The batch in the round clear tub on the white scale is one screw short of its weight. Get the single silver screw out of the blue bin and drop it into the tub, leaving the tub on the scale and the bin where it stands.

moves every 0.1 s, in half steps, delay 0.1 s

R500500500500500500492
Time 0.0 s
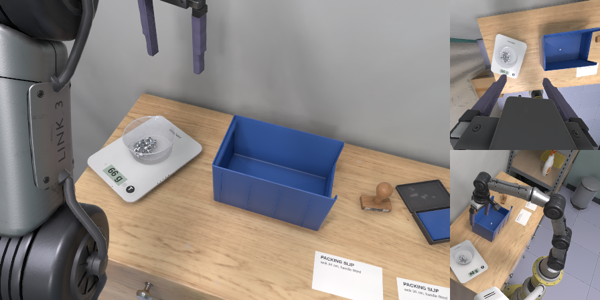C549 R483585371500600500587500450080e472519299

R507506498500498500500
R519514495500496500484
R540526491500496500500
R561540488500494500492
R575550486500494500500
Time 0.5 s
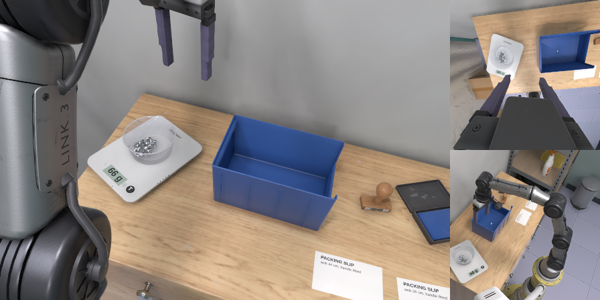C549 R489589369500600500588500452057e474519298

R582554484500492500492
R583558482500492500500
R583558482501492498492
R581562483500492497500
R577566485498492499491
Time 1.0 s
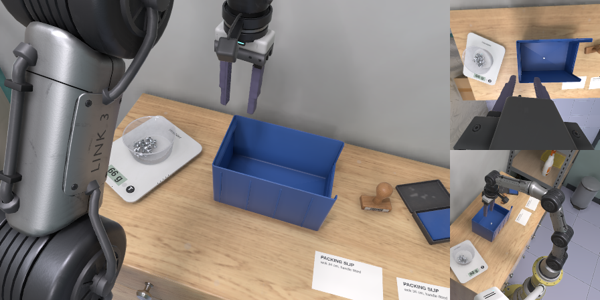C549 R512605365500600500591500459039e482522300

R570574487500492500500
R563580489500492500500
R553586489501492498500
R543592491501494498500
R531592494500494500500
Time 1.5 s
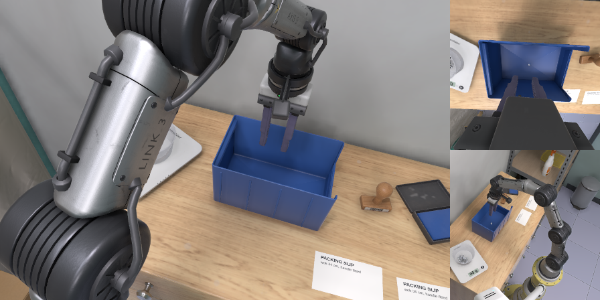C549 R529627361500600500594501466030e493529307

R521592496498494499497
R511576499
R504552498
R501530498
R500514500
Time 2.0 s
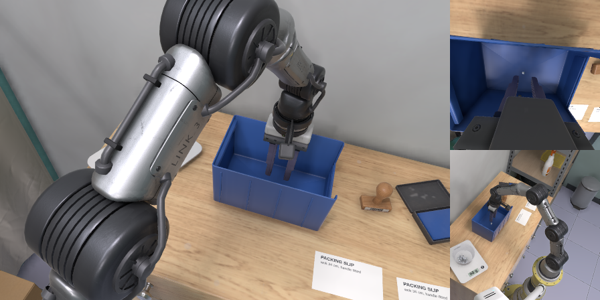C549 R533647360500600499595500469027e501538314

R502506501
hold
hold
hold
R497510500
R497522500
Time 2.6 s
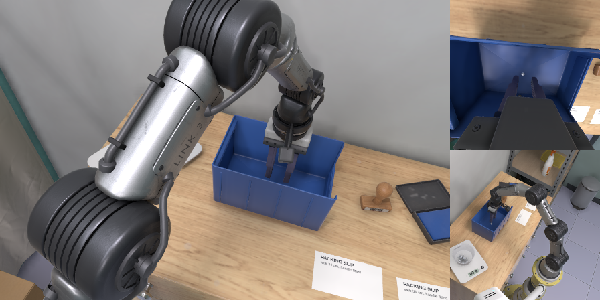C549 R533649361500600500595500469027e501539315

R497534500
R496538502
R496532502
R497520500
R500510500
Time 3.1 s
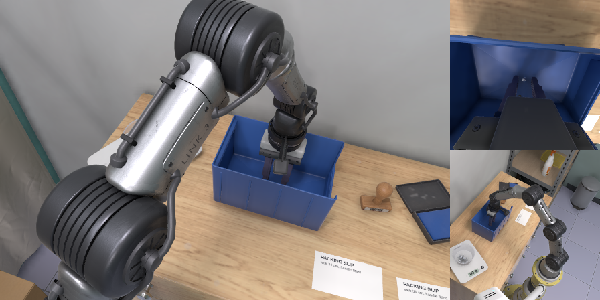C549 R532657361500600499595500469027e503543318

hold
R500500500
R500500500500500500473
hold
hold
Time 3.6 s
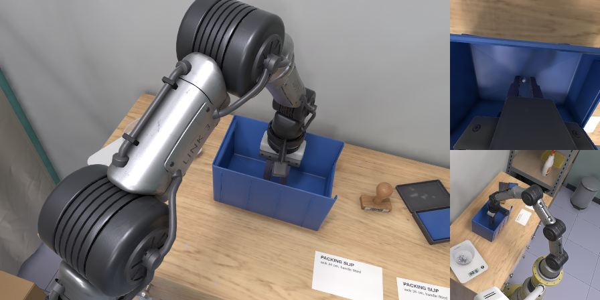C549 R532658361500600500595500469013e503544318

hold
R500498500
R500488500
R500476500
R500462500
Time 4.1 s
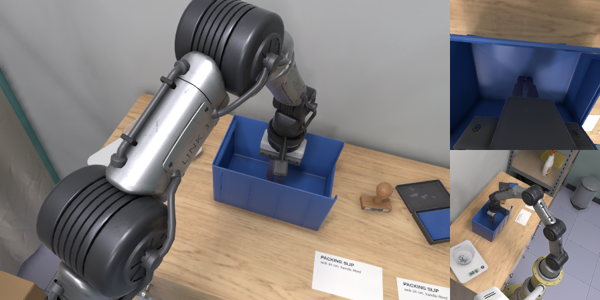C549 R532656361500600500595500469007e503543318

R500454500
R500460500
R500474500
R500486500
hold
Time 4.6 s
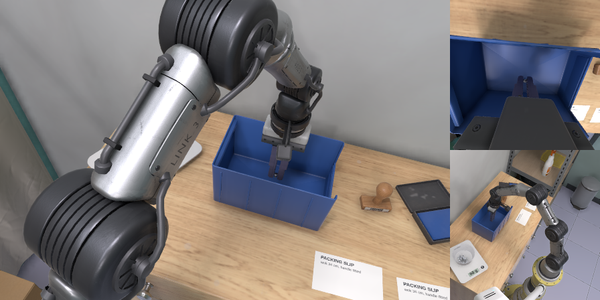C549 R532647361500600500595500469007e500538314

hold
hold
R500484500
R499462502
R495432503
R486412504
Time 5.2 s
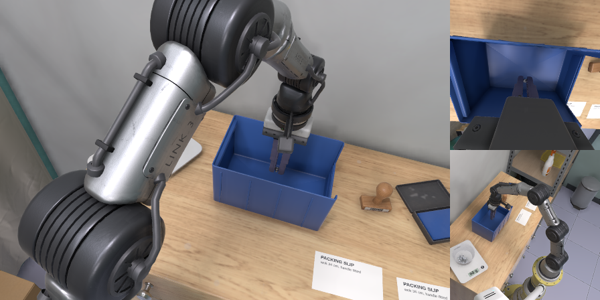C549 R532641361500600499595500469007e499536313

R463410511
R437424521
R416452528
R402478532
R396492534
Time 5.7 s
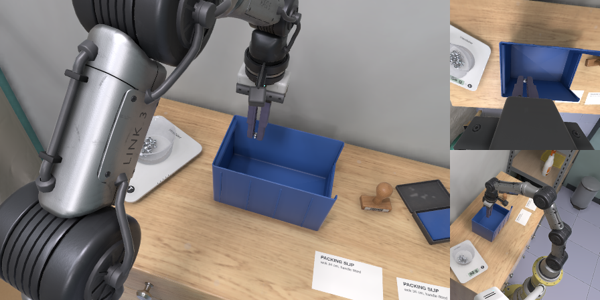C549 R517622366501600499595499469007e489528307

R396498534
R396500534
R396502534
R397504535
R397506535
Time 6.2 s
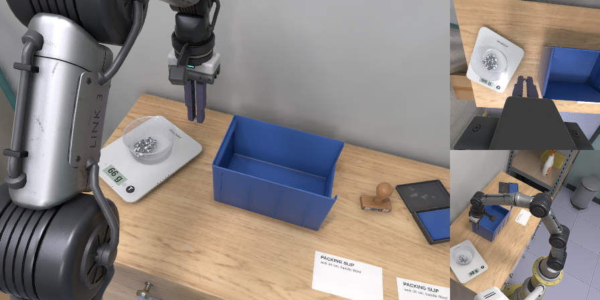C549 R488621376501600499595499469007e476527311

R402524532
R412546529502500501500
R436574523
R460592514
R479588506
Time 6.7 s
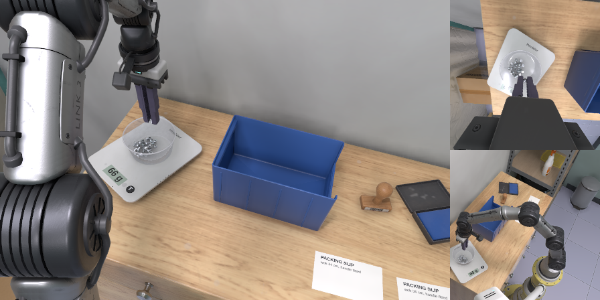C549 R465634383500600499595499469007e466533320

R493572502
R500552500
R501532498
R501516498
hold
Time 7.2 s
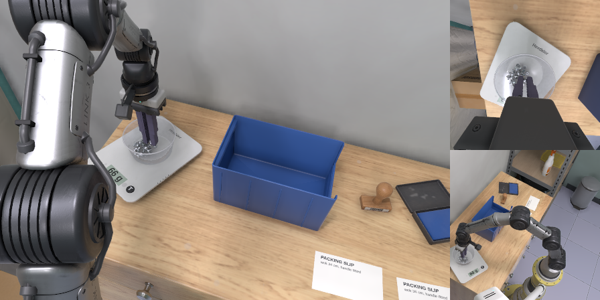C549 R463649384500600500595500469007e465540327

hold
hold
hold
R500500500500500500521
hold
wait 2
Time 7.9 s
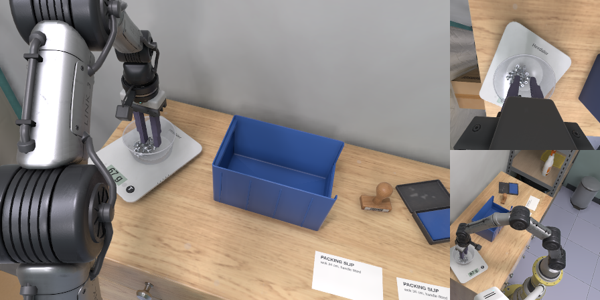C549 R463649384500600500595500469028e465541327

R500498500
R500484500
R499466502500500500508
R499442502
R500422500500500500522
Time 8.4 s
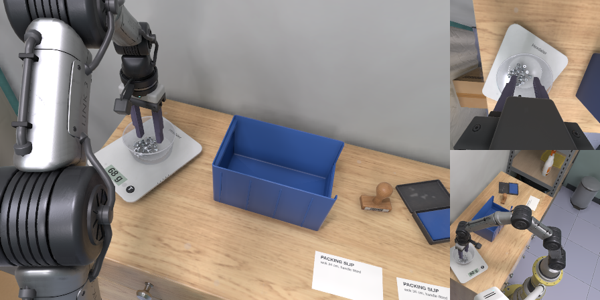C549 R463644384500600500595500469036e465539326

R500410500
R501414498500500500530
R500434500
R500460500
R500482500
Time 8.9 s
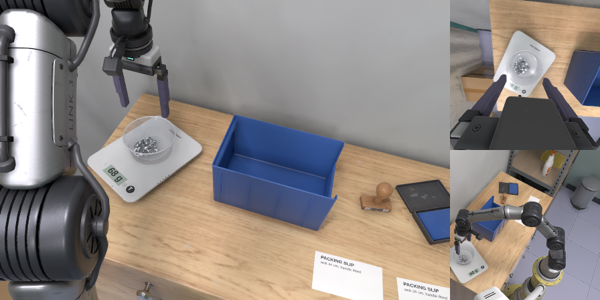C549 R463623384500600500595500469080e465531317

hold
R500500500
hold
hold
hold
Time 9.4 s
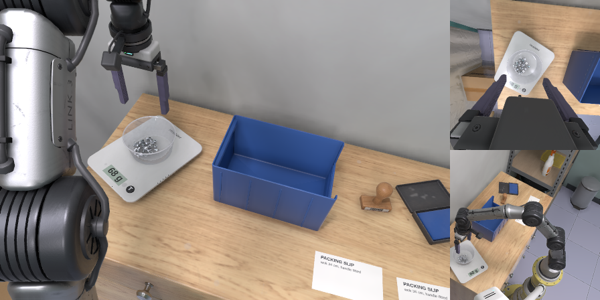C549 R463622384500600500595500469080e466530317

hold
hold
hold
hold
hold
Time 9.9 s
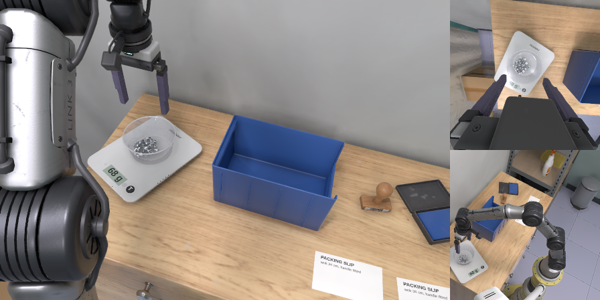C549 R463622384500600500595500469080e466530317

done
